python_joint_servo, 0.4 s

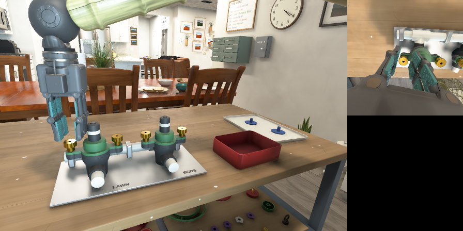R joints 115 -17 61 67 129 70 96, 697 386 926, 0 0 -100, -43 -91 0, 31. Torso joints 567. Camera 221 424 1105, 79 -53 -31, -55 -83 4
arm.servo_j([2.005, -0.302, 1.065, 1.167, 2.248, 1.218, 1.671])
arm.gripper.move(0.031)
torso.move(0.567)

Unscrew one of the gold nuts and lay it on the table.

arm.servo_j([1.995, -0.305, 1.058, 1.168, 2.241, 1.208, 1.674])
